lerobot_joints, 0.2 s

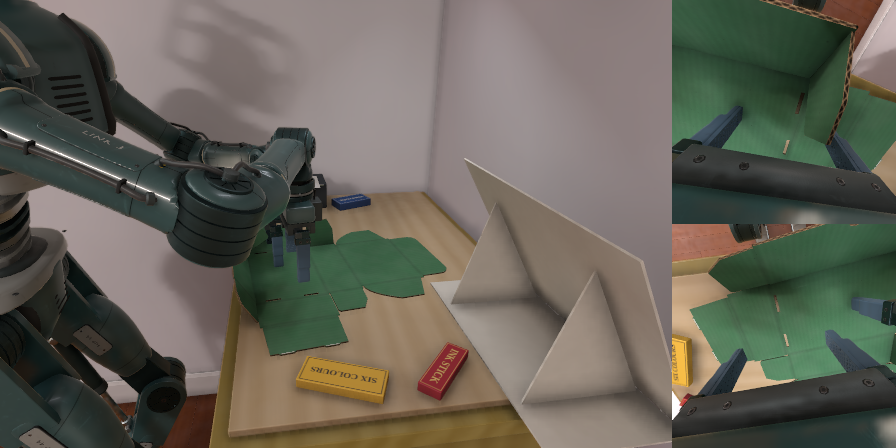R joints 64 24 -79 96 -113 93 -111, 438 -66 873, -1 0 -100, 0 100 0, 110. L joints 41 29 -60 99 49 -96 57, 419 122 807, 1 0 -100, -1 100 0, 110. Torso joints 422. Base. Camera 321 -760 1237, 24 89 -39, 96 -27 0
{"right_j1.pos": 64.4, "right_j2.pos": 24.2, "right_j3.pos": -78.6, "right_j4.pos": 95.6, "right_j5.pos": -112.7, "right_j6.pos": 92.7, "right_j7.pos": -111.3, "right_grip.pos": 100, "left_j1.pos": 40.9, "left_j2.pos": 29.0, "left_j3.pos": -60.3, "left_j4.pos": 99.5, "left_j5.pos": 48.7, "left_j6.pos": -96.3, "left_j7.pos": 56.8, "left_grip.pos": 100, "t1.pos": 422.2, "forward.pos": 0.0, "left.pos": 0.0, "turn_left.pos": 0.0}

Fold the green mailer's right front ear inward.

{"right_j1.pos": 64.5, "right_j2.pos": 24.2, "right_j3.pos": -78.6, "right_j4.pos": 95.7, "right_j5.pos": -112.6, "right_j6.pos": 92.8, "right_j7.pos": -111.3, "right_grip.pos": 64, "left_j1.pos": 40.2, "left_j2.pos": 28.8, "left_j3.pos": -60.8, "left_j4.pos": 98.1, "left_j5.pos": 48.1, "left_j6.pos": -94.8, "left_j7.pos": 56.2, "left_grip.pos": 100, "t1.pos": 421.1, "forward.pos": 0.0, "left.pos": 0.0, "turn_left.pos": 0.0}
